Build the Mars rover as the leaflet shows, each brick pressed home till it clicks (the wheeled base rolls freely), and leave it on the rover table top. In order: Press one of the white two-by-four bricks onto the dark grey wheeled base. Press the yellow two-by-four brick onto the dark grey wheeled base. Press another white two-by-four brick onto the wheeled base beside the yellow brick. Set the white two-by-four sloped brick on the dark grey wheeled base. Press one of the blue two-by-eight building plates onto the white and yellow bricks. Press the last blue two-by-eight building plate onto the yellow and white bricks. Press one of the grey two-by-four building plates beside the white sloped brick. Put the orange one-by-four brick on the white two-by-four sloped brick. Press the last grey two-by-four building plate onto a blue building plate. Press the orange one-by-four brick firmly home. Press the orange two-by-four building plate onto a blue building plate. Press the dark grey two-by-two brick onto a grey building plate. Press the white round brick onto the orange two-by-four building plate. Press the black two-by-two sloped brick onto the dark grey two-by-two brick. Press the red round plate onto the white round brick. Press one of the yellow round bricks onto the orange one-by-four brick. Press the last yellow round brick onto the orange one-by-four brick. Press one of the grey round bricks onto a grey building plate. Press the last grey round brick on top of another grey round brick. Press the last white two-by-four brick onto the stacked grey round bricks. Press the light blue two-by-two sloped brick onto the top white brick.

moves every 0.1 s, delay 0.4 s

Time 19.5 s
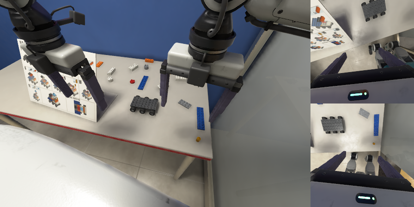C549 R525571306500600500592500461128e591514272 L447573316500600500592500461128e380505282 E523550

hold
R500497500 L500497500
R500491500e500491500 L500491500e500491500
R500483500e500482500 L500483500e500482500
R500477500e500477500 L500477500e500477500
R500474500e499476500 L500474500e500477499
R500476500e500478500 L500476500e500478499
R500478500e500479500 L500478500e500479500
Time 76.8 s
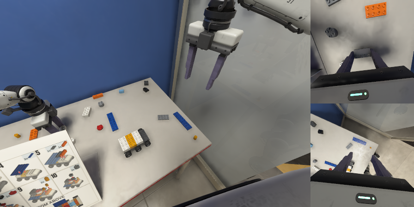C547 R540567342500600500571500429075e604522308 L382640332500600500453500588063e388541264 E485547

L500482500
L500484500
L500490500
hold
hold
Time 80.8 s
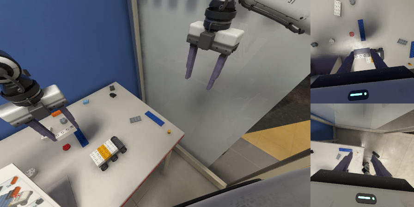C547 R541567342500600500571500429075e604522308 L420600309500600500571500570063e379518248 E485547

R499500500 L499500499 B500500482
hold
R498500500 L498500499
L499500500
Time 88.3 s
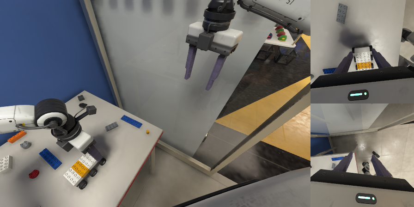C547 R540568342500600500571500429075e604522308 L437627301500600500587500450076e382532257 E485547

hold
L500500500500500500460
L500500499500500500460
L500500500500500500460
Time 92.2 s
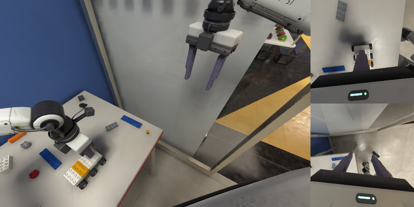C547 R540568342500600500571500429075e604522308 L436628299500600500587500451000e382531256 E485547

L480496500500467500540
L480497500500467500540
L479499500499467500540
L479499501499467500540
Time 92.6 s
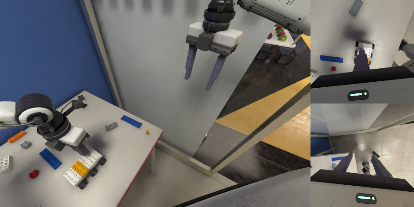C547 R540568342500600500571500429075e604522308 L431622299500600500598500481000e379528252 E485547

L480499501500468500540
L480499501500468500527
L479500501500467501500e496499490
L479500500500467501500e497499491
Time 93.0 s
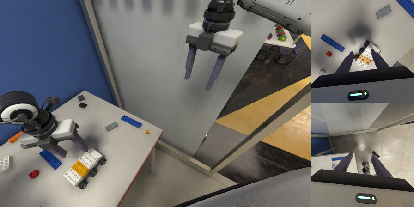C547 R540568342500600500571500429075e604522308 L422621299500600500595500531078e376528245 E485547

L480500500500468500500e496500489
L480501501500468500500e496502490
L480502501500468500500e497502492
L479503501500467500500e497500491
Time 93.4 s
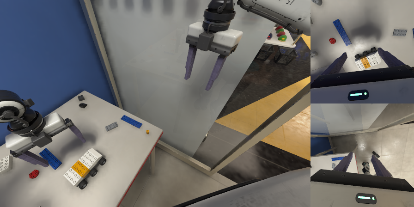C547 R540568342500600500571500429075e604522308 L413620299500600500569500573125e374529240 E485547

L480503501500467500500
L480504500500468500500
L480506500500468500500
L481508501500468501500
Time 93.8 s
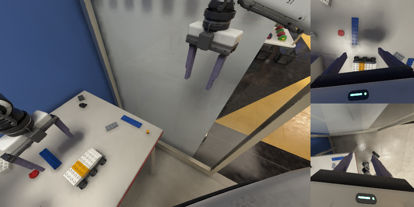C547 R540568342500600500571500429075e604522308 L405621300500600500526500597125e372529236 E485547

L482509501500468501500
L483511501500467500500
L484513500500467500500e500501500
L485514500500468500500
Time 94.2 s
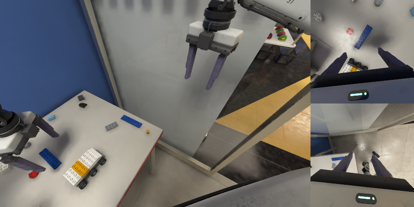C547 R540568342500600500571500429075e604522308 L396622300501600500476500597125e371530233 E485547

L487513501501470501500
L492509500501481501500
L498503500500494500500
hold
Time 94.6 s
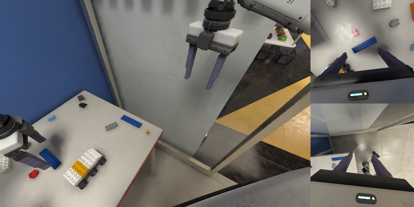C547 R540568342500600500571500429075e604522308 L388627300500600499432501574125e371532233 E485547

hold
hold
hold
hold
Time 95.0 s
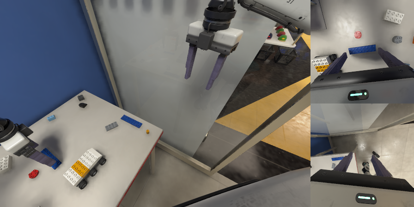C547 R540567342500600500571500429075e604522308 L384631300500600500414500551125e371533233 E485547

L499506500
L499513500
L500516499
L500516499
L500515500
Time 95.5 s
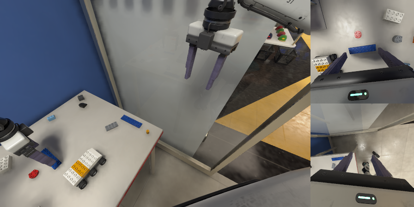C547 R540567342500600500571500429075e604522308 L385631300500600500414500552125e371533233 E485547

L500513500
L500507500
hold
hold
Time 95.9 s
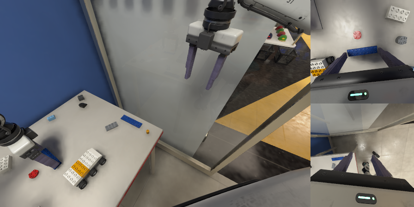C547 R540567342500600500571500429075e604522308 L384638300500600500414500552125e371535234 E485547

hold
L500500500
L500499500500500500460
L500499500500500500460
L500499500500500500460
hold
L500500501500500500490
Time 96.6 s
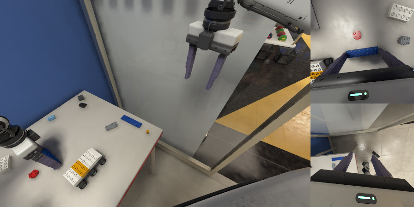C547 R540567342500600500571500429075e604522308 L384640300500600500414500552125e371536235 E485547

L500500500500500500490
L500499500500500500490
L500493500
L500486500
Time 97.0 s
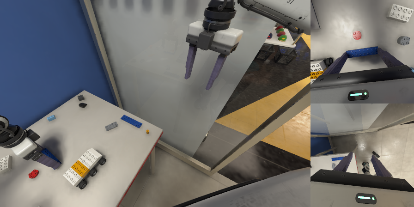C547 R540567342500600500571500429075e604522308 L384640300500600500414500552121e371536235 E485547

L500483500
L500484500
L500491500
hold
hold
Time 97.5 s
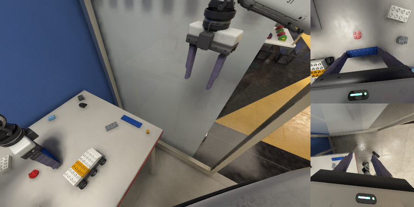C547 R540567342500600500571500429075e604522308 L384637300500600500414500552121e371535234 E485547

hold
L509491495
L520483490
L531481485500499500500
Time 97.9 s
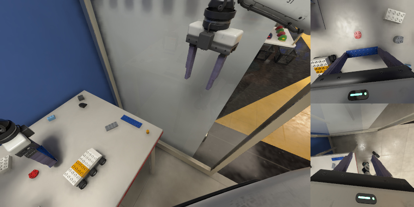C547 R540567342500600500571500429075e604522308 L384632300500600500414500552121e371534233 E485547

L539484481e499491493
L544490478
L547496476499499499500
L547499476
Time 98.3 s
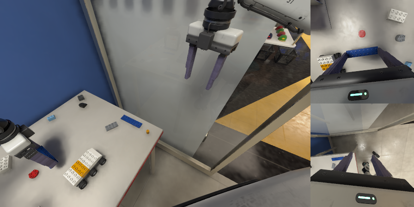C547 R540567342500600500571500429075e604522308 L390628297500600501414499552121e370533231 E485547

L544500477
L538500481
L530500485
L517500491500499500500
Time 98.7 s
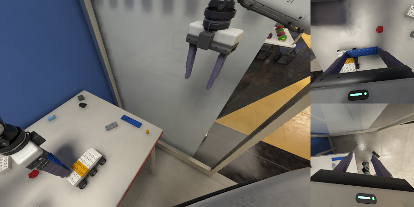C547 R540567342500600500571500429075e604522308 L410624288500600500413500550121e370530229 E485547

hold
hold
hold
hold
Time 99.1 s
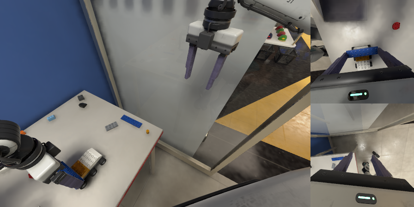C547 R540567342500600500571500429075e604522308 L425624280500600500413500550121e371531233 E485547

L499503501500502500500
L499506502
L499507501500502500500
L500505500
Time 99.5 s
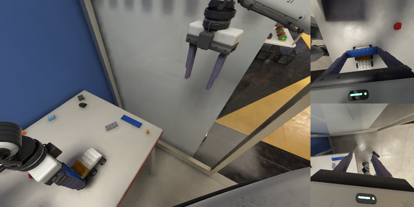C547 R540567342500600500571500429075e604522308 L425624280500600500413500549121e371531234 E485547

L500502500
hold
hold
hold
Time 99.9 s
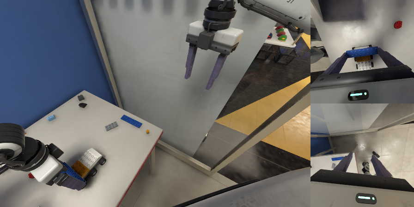C547 R540567342500600500571500429075e604522308 L425626280500600500414500552121e371531235 E485547

hold
L500500500
L500499500500499500500
L500500500
L500502500
L500507500
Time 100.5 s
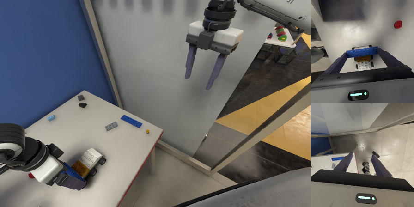C547 R540567342500600500571500429075e604522308 L425626280500600500414500552121e371531235 E485547

L500513500
L499517499e501503505
L498519497
L497519496
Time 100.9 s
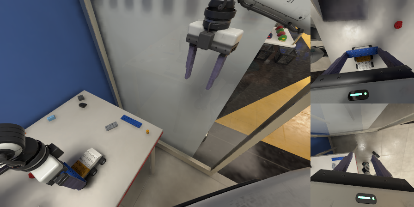C547 R540567342500600500571500429075e604522308 L425626280500600500414500551121e371532235 E485547

L497517495
L497510495
L497503496
L498502498
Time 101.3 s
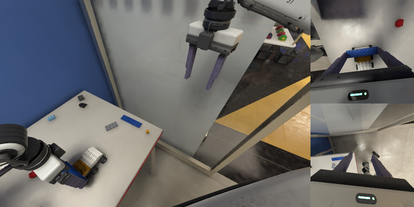C547 R540567342500600500571500429075e603522308 L425627282500600501414500551121e371531236 E485547

L499502499
hold
hold
L500502500500500500510
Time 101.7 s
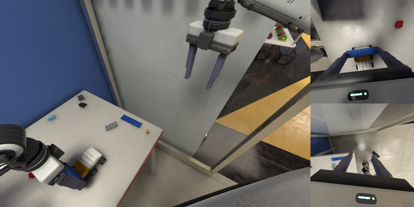C547 R540567342500600500571500429075e604522308 L425627280500600500414500551121e372531235 E485547

hold
hold
L499502499
hold
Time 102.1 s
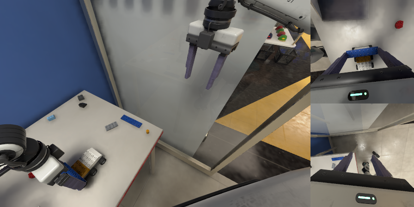C547 R540567342500600500571500429075e604522308 L425627280500600500414500551121e371531235 E485547

hold
L500498501
L503490504
L506482510500500500497
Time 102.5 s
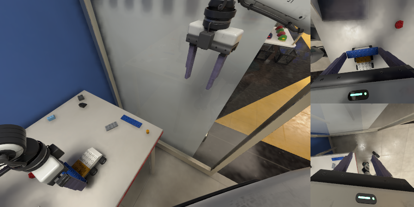C547 R540567342500600500571500429075e604522308 L425627280500600500414500551128e371531235 E485547

L514483522
L522489533
L527493540500499500500e524491547
L528496543500499500500
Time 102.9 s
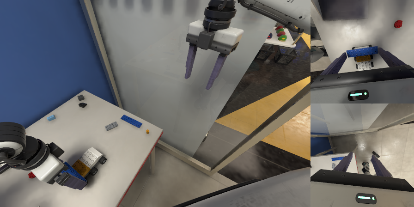C547 R540567342500600500571500429075e604522308 L425625281500600500414500551128e372531235 E485547

L528497543
L528499543
L527500543
L528500543501499500500
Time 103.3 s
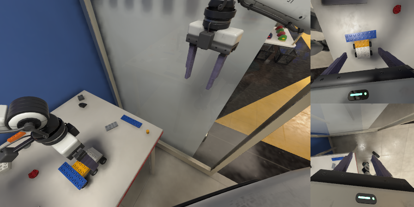C547 R540567342500600500571500429075e604522308 L435620296500600500414500550125e378527250 E485547

L528502543
L527504543
L527507543501499499500
L526510543
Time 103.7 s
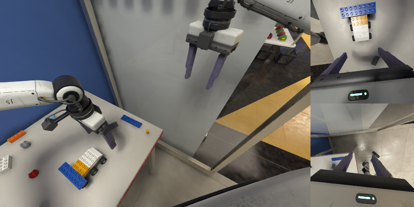C547 R540567342500600500571500429075e604522308 L447620315500600499413500550125e391528267 E485547

L525514541
L523517537
L518518530
L513517523
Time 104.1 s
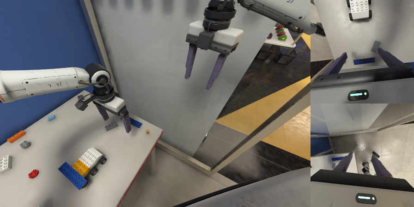C547 R540567342500600500571500429075e604522308 L459622334500600499413501549125e408532280 E485547

L506511513
L501504505
hold
hold
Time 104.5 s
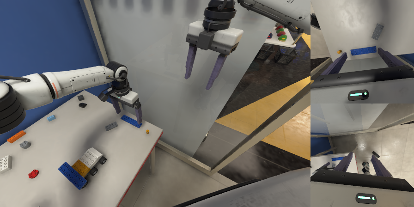C547 R540567342500600500571500429075e604522308 L469629348500600499413501548125e427540288 E485547

hold
hold
hold
hold
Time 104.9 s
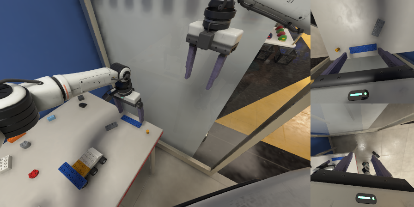C547 R540567342500600500571500429075e604522308 L470630350500600500413500549125e432543289 E485547

L498507500
L497513500500499500500
L497516499
L498516499
L499515500
L500513500
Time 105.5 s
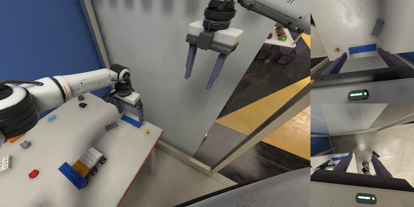C547 R540567342500600500571500429075e604522308 L469632350500600500412500548125e432544289 E485547

L500508499
hold
L500501500
hold
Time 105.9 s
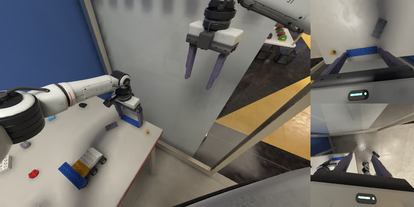C547 R540567342500600500571500429075e604522308 L468639350500600500412500548125e433548288 E485547

hold
L500500500
L500499500500500500460
L500499500500500500460
L500499501500500500460
hold
L500500500500500500490
L500500500500500500490
L500499500500500500490
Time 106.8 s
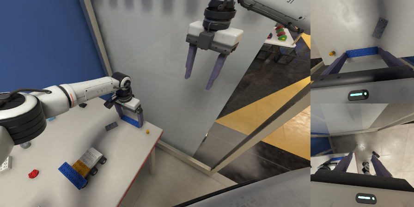C547 R540567342500600500571500429075e604522308 L468640350500600500412500548125e433548288 E485547

L500493500
L500486500
L500483500
L500485499
L500490500
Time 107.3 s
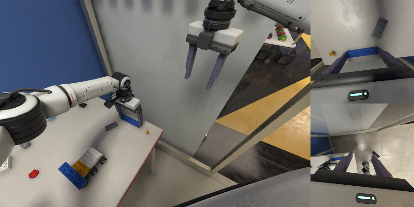C547 R540567342500600500571500429075e604522308 L468640350500600500412500548121e433548288 E485547

hold
hold
hold
L494493491
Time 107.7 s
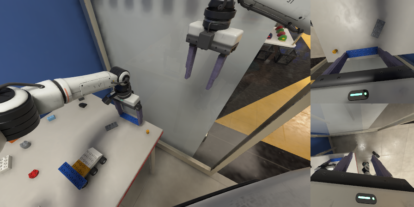C547 R540567342500600500571500429075e604522308 L468633350500600500412500548121e431545288 E485547

L488486482
L482483473e463477491
L479484466499501500500e459478487
L476486461e458481482
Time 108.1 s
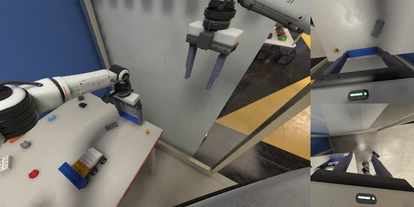C547 R540567342500600500571500429075e604522308 L468632350500600500412500548121e431544288 E485547

L474490458
L473493458
L473496457
L473499457499501500500
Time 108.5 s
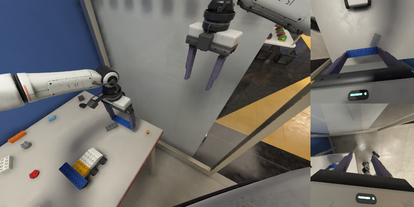C547 R540568342500600500571500429075e604522308 L460626337500600501413499549121e415536284 E485547

L473500457
L473500457
L473500457
L474500459499501500500
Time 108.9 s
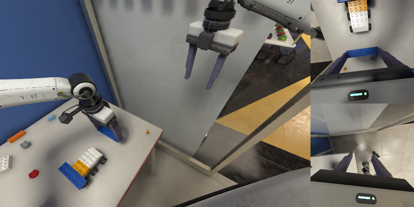C547 R540568342500600500571500429075e604522308 L449623319500600501413500549121e398530273 E485547

L475500462
L479500467e483498468
L484500474
L491500486
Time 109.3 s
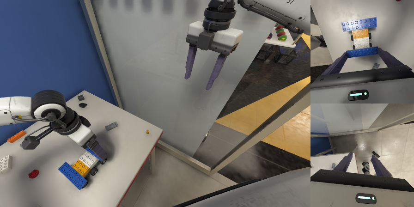C547 R540568342500600500571500429075e604522308 L437622300500600501413500550121e383529258 E485547

hold
L500501500
hold
L500500500
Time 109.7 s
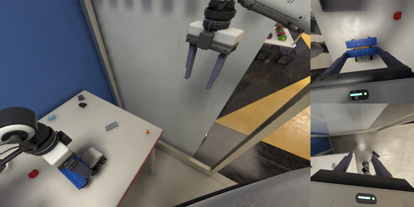C547 R540567342500600500571500429075e604522308 L429622287501600501414500550121e375528243 E485547

hold
hold
L500504502500501500500
L501508503
L501507502
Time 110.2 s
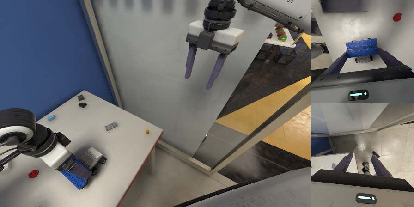C547 R540567342500600500571500429075e604522308 L429622287500600500414500550121e374528242 E485547

L501505501
L500503499
hold
L499501499
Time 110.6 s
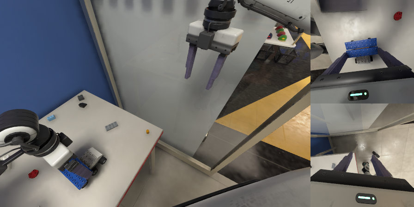C547 R540567342500600500571500429075e604522308 L429624288500600500414500551121e375529243 E485547

L500503500
L500503500
hold
hold
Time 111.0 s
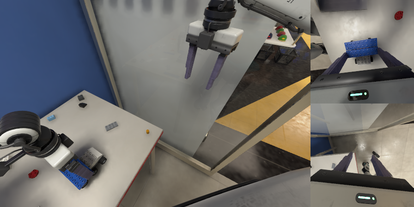C547 R540567342500600500571500429075e604522308 L429625288500600500414500551121e375530244 E485547

hold
hold
L500506500
L500512500
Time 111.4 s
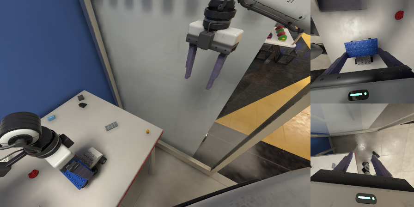C547 R540567342500600500571500429075e604522308 L429626288500600500414500551121e375530244 E485547

L499516499
L499518498
L498518497
L497517496
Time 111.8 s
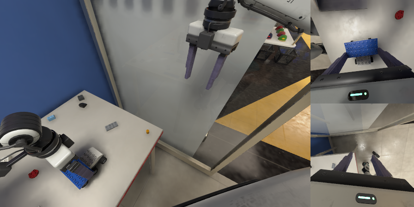C547 R540567342500600500571500429075e604522308 L429626288500600501414500551121e375530244 E485547

L497510496
L497503496
L498501497
hold
